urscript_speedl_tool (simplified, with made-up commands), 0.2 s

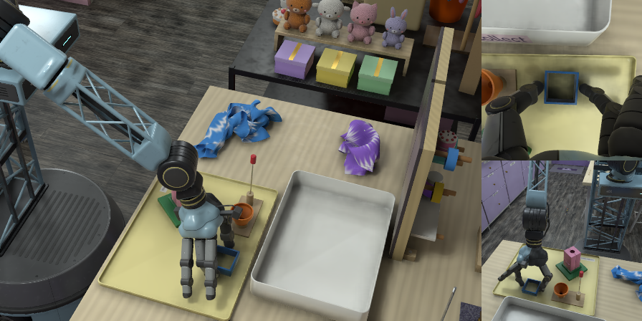R -20 1218 966, 33 94 -13, -34 0 -94, 68, tips 0 -47 176, 30 125 157, 0 44 178, -30 124 157. Base. Camera 2029, 1 69 73, 100 -2 0

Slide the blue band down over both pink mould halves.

speedl(in_tool([0.002, -0.002, 0.001, 0.00, 0.00, 0.00]), a=5)
rq_move(156)
set_thumb([0.000, 0.014, 0.000])
set_index([0.000, 0.000, 0.000])
set_middle([0.000, -0.015, 0.000])
set_ring([0.000, 0.000, 0.000])
set_base([0.000, 0.000, 0.00])
